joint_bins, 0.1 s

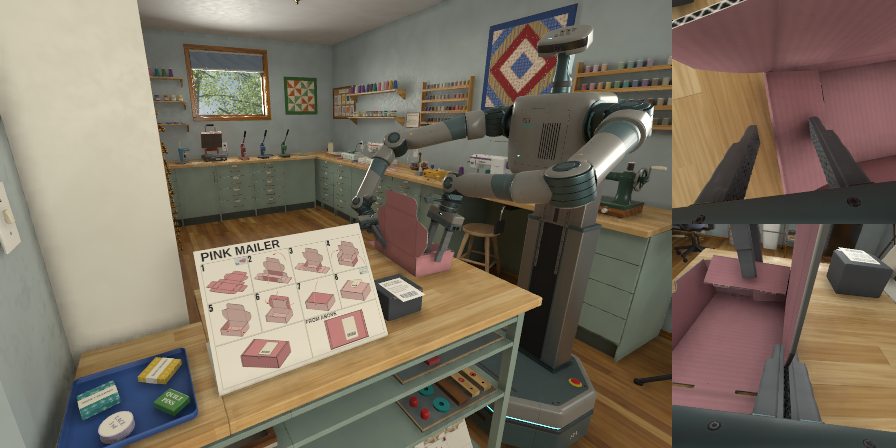R joints 77 43 -133 67 -164 -56 44, 616 -235 49, 6 91 -42, 100 -6 0, 2. L joints 71 16 -96 103 -122 76 87, 556 -36 72, 20 -12 -97, -8 -99 11, 59. Torso joints 817. Base. Camera 1344 823 544, -41 -86 -30, -90 44 -1

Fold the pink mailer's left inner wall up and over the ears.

128 128 128 128 128 128 128 1 128 128 128 128 128 128 128 116 128 128 128 128
